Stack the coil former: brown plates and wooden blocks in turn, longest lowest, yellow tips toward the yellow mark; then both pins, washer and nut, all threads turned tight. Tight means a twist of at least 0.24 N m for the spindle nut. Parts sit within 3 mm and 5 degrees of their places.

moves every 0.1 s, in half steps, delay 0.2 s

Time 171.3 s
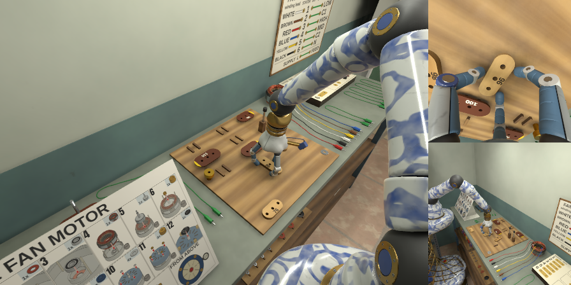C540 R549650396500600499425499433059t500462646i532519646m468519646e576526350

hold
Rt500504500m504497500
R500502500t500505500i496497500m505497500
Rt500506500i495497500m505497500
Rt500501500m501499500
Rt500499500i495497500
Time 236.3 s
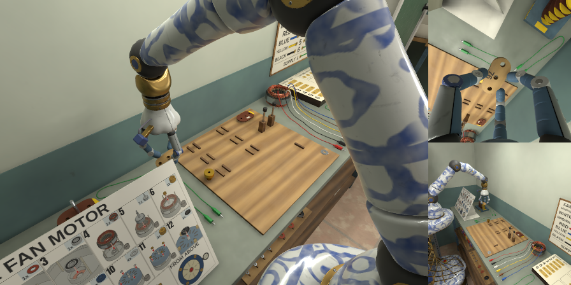C540 R465607364502600499431502572038t500468647i518513645m478515646e522510322

R394502448503500504500
R395502446
R398504446
R399510446
R408516451t500514495i499492498
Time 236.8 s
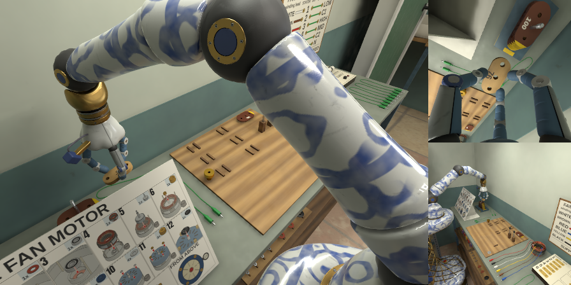C540 R433607349501600500431500572039t500468647i521513645m478514646e504524317

R422520460
R448524474
R472526488
R488516496
hold
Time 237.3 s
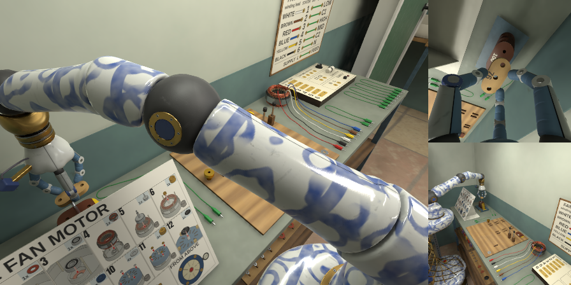C540 R416613339501600500431500572040t500468647i522513646m477514646e491543312

hold
hold
hold
R500500500499500502500i497492497m503491497
R502504501495500504500
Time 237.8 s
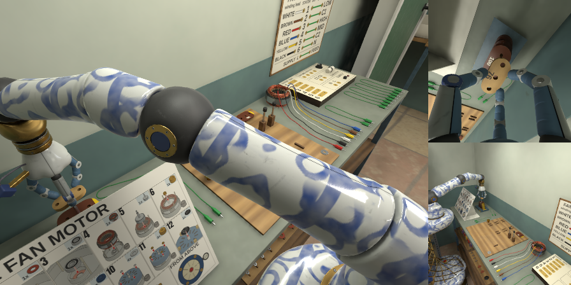C540 R415614339500600500431500572040t500468647i522513646m477514646e491543312

R505508503494500508500
R504510502493500510500
R502508501495500511500
R502510501
R500496500501500498500
